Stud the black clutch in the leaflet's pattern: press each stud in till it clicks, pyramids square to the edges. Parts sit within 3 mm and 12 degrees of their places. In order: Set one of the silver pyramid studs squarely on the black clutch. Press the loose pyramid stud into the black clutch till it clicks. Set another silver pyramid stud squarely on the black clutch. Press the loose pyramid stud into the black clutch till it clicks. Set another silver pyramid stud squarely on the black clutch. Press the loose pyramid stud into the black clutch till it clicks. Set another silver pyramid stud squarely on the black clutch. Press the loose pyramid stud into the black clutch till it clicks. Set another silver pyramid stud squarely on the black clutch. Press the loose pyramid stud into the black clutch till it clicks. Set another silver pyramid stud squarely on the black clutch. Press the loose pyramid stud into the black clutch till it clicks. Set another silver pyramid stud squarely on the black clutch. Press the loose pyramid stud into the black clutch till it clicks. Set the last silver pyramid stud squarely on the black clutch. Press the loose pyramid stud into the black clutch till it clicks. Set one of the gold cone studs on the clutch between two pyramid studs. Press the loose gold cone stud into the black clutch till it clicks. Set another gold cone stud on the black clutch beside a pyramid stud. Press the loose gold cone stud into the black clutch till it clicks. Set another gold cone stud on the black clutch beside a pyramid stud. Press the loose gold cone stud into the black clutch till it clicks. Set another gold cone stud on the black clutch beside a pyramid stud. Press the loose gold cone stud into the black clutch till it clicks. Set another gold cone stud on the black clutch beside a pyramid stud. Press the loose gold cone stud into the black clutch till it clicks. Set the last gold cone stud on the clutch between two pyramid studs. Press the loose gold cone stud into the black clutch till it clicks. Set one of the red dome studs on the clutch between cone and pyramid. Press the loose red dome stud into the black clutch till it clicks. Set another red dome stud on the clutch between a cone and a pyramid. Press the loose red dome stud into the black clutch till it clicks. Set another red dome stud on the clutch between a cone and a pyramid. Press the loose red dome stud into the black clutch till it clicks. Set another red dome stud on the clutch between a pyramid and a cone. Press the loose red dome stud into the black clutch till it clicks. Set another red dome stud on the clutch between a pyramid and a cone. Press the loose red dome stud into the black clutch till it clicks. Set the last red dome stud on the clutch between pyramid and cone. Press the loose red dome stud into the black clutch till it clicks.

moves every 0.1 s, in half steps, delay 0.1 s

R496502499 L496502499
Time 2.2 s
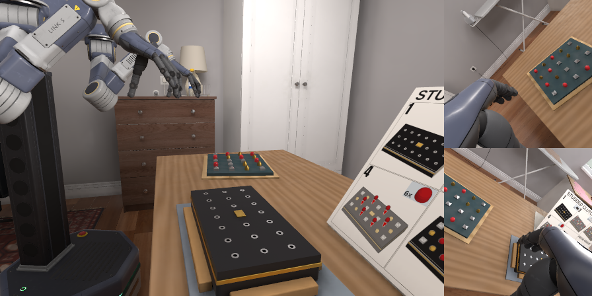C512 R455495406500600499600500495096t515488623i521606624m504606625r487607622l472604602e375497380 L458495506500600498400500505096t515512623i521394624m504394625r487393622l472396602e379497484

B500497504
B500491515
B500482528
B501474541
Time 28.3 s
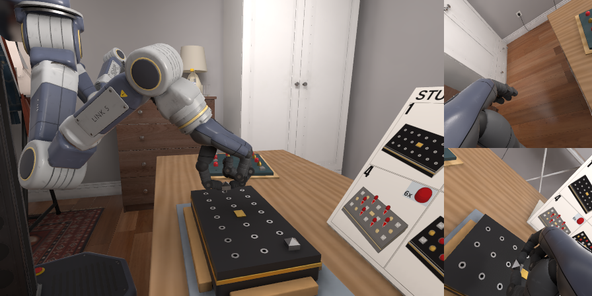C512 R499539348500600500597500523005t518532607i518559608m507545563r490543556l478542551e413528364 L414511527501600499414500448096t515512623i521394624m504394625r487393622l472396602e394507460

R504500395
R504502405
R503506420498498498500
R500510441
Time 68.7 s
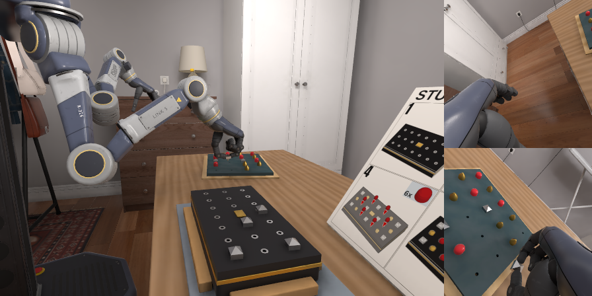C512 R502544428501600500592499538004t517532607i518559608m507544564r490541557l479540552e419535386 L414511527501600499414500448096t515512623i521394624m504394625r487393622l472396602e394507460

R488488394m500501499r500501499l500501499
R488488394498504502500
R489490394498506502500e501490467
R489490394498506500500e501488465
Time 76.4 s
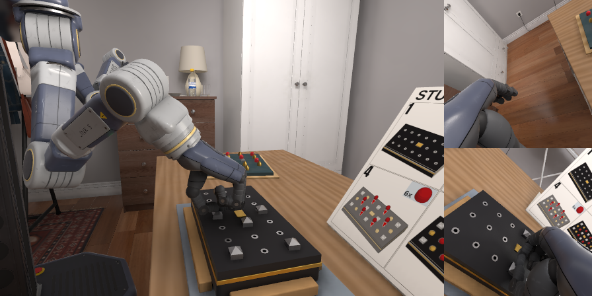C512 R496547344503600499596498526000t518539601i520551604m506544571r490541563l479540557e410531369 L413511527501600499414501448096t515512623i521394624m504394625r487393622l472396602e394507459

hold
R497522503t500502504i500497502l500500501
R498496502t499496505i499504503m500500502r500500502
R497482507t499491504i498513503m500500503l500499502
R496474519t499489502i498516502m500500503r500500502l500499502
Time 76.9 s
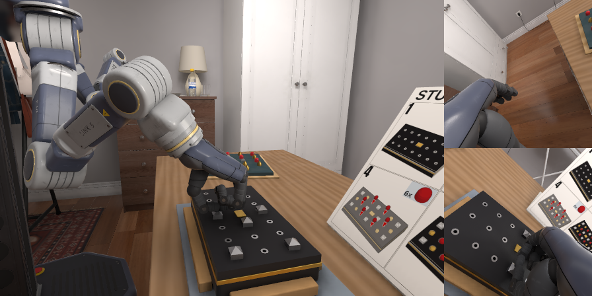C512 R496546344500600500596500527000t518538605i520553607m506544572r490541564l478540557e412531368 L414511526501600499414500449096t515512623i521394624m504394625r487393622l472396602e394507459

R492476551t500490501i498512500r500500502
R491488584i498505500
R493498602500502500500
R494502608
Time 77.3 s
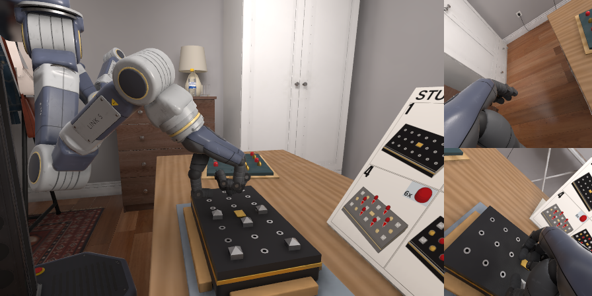C512 R496542354500600500596500527013t517527606i518567608m506544574r490541566l478539559e411533372 L414511527501600499414501448096t515512623i521394624m504394625r487393622l472396602e395507460

R493500610e496512529
R493500610
R492502608502502500500
R493504610
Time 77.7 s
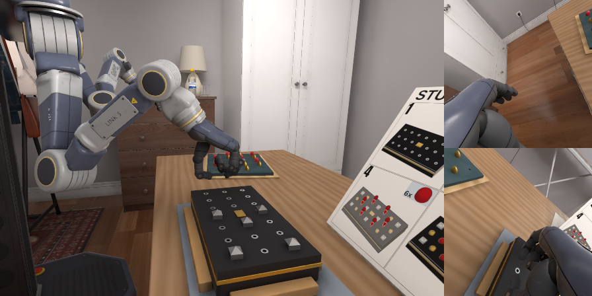C512 R495542378500600500597500525014t518527606i517567608m506544574r490541566l478539559e408537381 L414511527501600499414500448096t515512623i521394624m504394625r487393622l472396602e394507460

R493508610
R492510608500500500500
R492510608500502500500
R493512610
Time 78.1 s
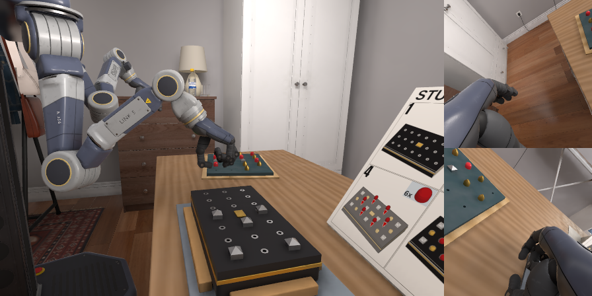C512 R494544406500600500597500524014t518527606i517567608m506544574r490541566l478539559e407539389 L414511527501600499414500448096t515512623i521394624m504394625r487393622l472396602e394507460

R493514610e528496498
R494514608
R494512606500502500500
R492512608
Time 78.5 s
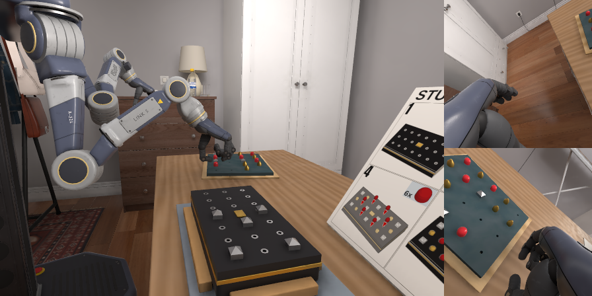C512 R493546430500600500597500523014t518527606i517567608m506544574r490541566l478539559e412538391 L414511527501600499414500448096t515512623i521394624m504394625r487393622l472396602e394507460

R492514608
R494514604502502500500
R495514589
R493514573e547482517
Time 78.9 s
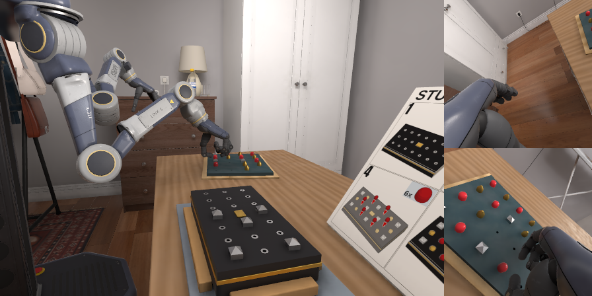C512 R493549453500600500598500522014t518526606i517567608m506544574r490541566l478539559e423536395 L414511527501600499414500448096t515512623i521394624m504394625r487393622l472396602e394507460

R495512552e535484511
R497508531500502498500
R495506515
R495502505
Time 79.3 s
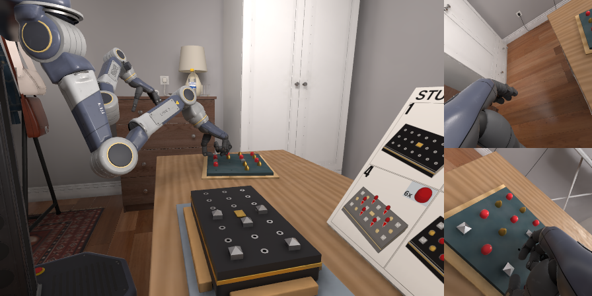C512 R493551462500600500598500521014t518526606i517567608m506544574r490541566l478539559e427534397 L414511527501600499414500448096t515512623i521394624m504394625r487393622l472396602e394507459

hold
hold
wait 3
R498502498
hold
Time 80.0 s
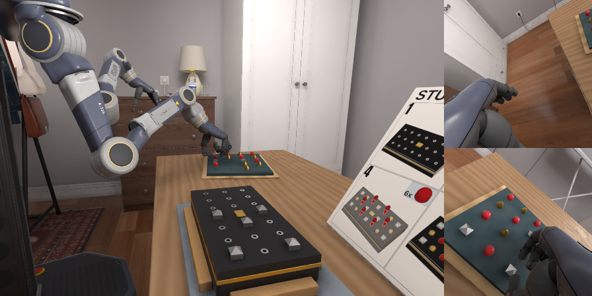C512 R492551463500600500598500521014t518526606i517567608m506544574r490541566l478539559e427534397 L414511527501600499414500448096t515512623i521394624m504394625r487393622l472396602e394507459

hold
hold
R494514501
R494528501
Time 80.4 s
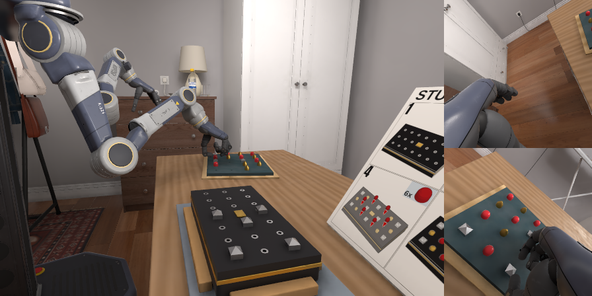C512 R492552463500600500598500521014t518526606i517567608m506544574r490541566l478539559e427534397 L414511527501600499414500448096t515512623i521394624m504394625r487393622l472396602e394507459

R494528501
R496520501
R496510501
hold
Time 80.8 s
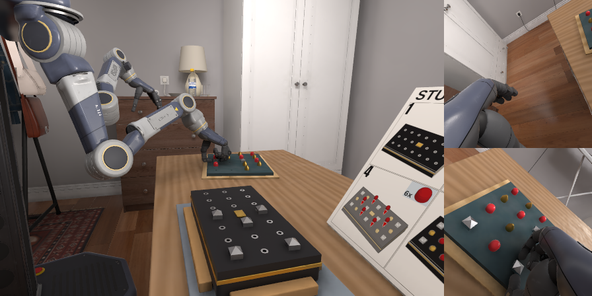C512 R492557463500600500598500521014t518526606i517567607m506544574r490541566l478539559e424535397 L414511527501600499414500448096t515512623i521394624m504394625r487393622l472396602e394507459

hold
Rt500505500i501495500
hold
hold
Ri500496500
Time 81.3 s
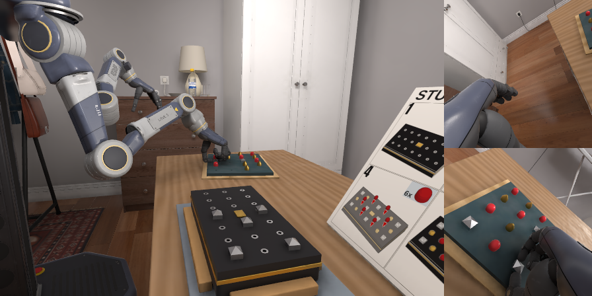C512 R492557463500600500598500521007t518531606i518563607m506544574r490541566l478539559e423535397 L414511527501600499414500448096t515512623i521394624m504394625r487393622l472396602e394507459

Rt500502500i500496500
Ri500496500
Rt500499500i500499500
Rt500502498i500497498m500500499r500500498l501501499
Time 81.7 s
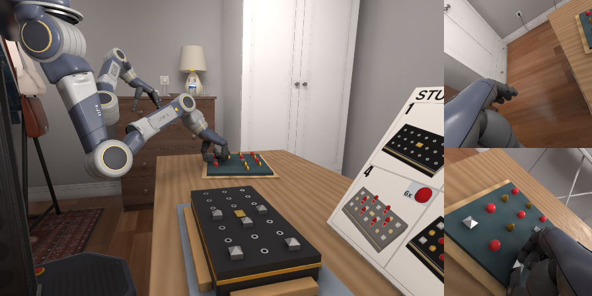C512 R492557463500600500598500521006t518531607i518560608m506543574r490541566l478539559e424535397 L414511527501600499414500448096t515512623i521394624m504394625r487393622l472396602e394507459

Rt501505497i501495497m500500497r500500497l501501497
Rt501507497i501494497
R496496501t501507497i501493497m500500497r500500497
R496486501m500500497r500500497l500500498
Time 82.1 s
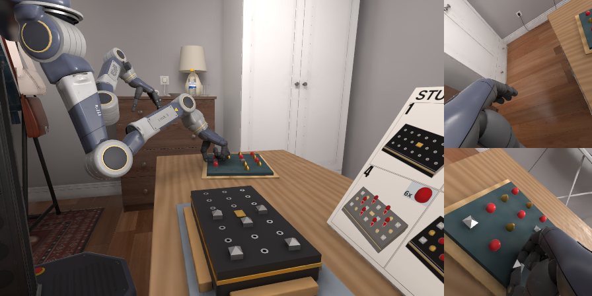C512 R492557463500600500598500521004t518532606i518560607m506544571r490541563l479540556e424535397 L414511527501600499414500448096t515512623i521394624m504394625r487393622l472396602e394507459

R499470494m500500497l500500498
R499456486i501492497m500500497r500500497l500500498
R502458461m500500497l500501498
R505472427500498500500m500500497r500500497l500501498
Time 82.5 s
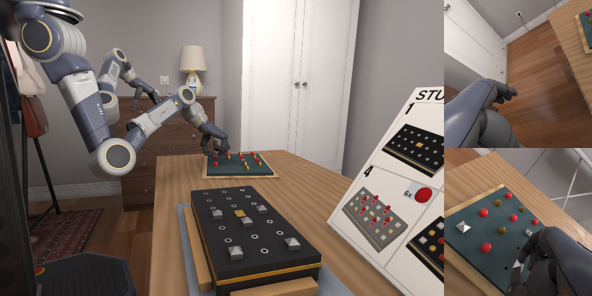C512 R492550460500600500598499521004t518533606i518560607m506544568r490540560l479540554e426534397 L414511527501600499414500448096t515512623i521394624m504394625r487393622l472396602e394507459

R506484405e470508466
R506488396m500500497r500501498l500501498e468508466
R508488394
R508488394
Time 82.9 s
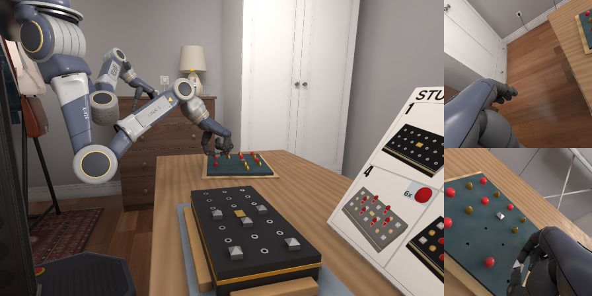C512 R495545436500600501598499522004t518533606i518560608m506544564r490541557l478541552e416537390 L414511527501600499414500448096t515512623i521394624m504394625r487393622l472396602e394507460

R508490392m500501499r499501499
R508490392
R508488394498498500500
R508488394
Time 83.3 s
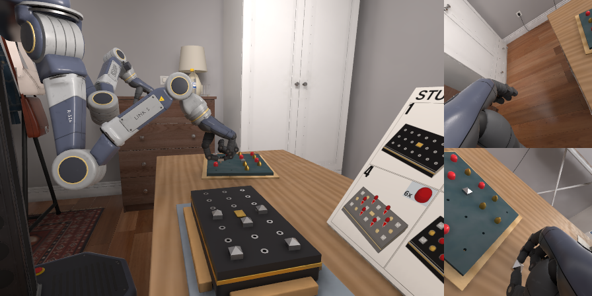C512 R497543412500600500597500522004t518533606i518560608m506545563r490542557l478542551e411538387 L414511527501600499414500448096t515512623i521394624m504394625r487393622l472396602e394507460

R508488394e516486460
R508488394
R508490392
R508492392
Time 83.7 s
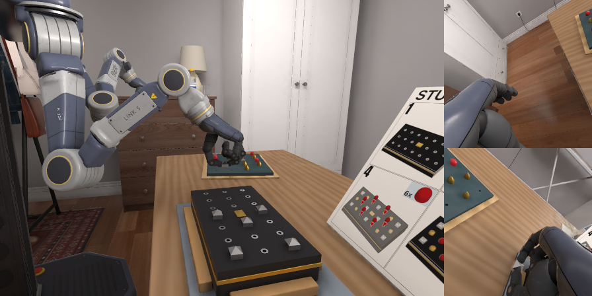C512 R500540388500600500597500523005t518533606i518560608m506545563r490542556l478542551e412536380 L414511527501600499414500448096t515512623i521394624m504394625r487393622l472396602e394507460

R508494394
R508496396500498500500
R506502405
R505506419
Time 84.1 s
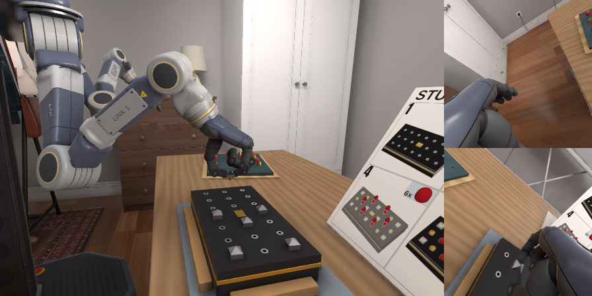C512 R502539367500600500597500524005t518533606i518560608m506545563r490542556l478542551e414533374 L414511527501600499414500448096t515512623i521394624m504394625r487393622l472396602e394507460

R503510440e514480468
R500512463
R498510480
hold
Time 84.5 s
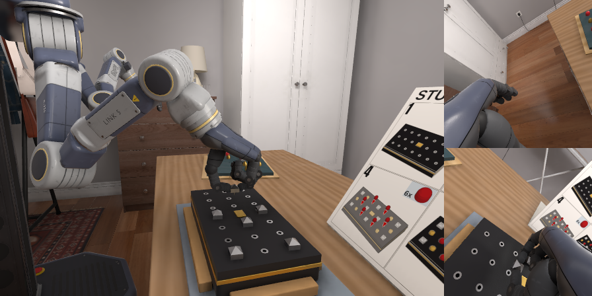C512 R503542355500600500597500524005t518533606i518560608m506545563r490542556l478542551e414530369 L414511527501600499414500448096t515512623i521394624m504394625r487393622l472396602e395507460

hold
hold
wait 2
R498498502
hold
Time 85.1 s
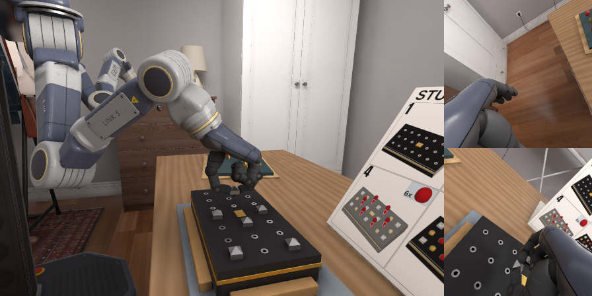C512 R503542355500600500597500523005t518533606i518560608m506545563r490542556l478542551e415530369 L414511527501600499414500448096t515512623i521394624m504394625r487393622l472396602e394507460

hold
hold
R494510501500496500500
R494520501500494500500
R494520501
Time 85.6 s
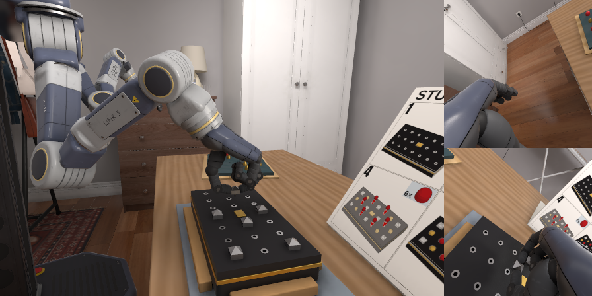C512 R503543355500600500597500525005t518533606i518560608m506545563r490542556l478542551e414530369 L414511527501600499414500448096t515512623i521394624m504394625r487393622l472396602e394507460

R494516501500498500500
R496512501
R498510500
R497510503
